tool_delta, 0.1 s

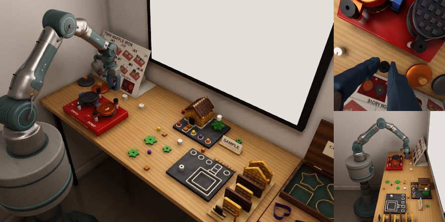R -313 1043 1497, 0 100 0, -85 0 53, 25. Base. Camera 1139, 0 63 77, 100 0 0

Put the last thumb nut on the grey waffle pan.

R521505478500501450486 B500500500
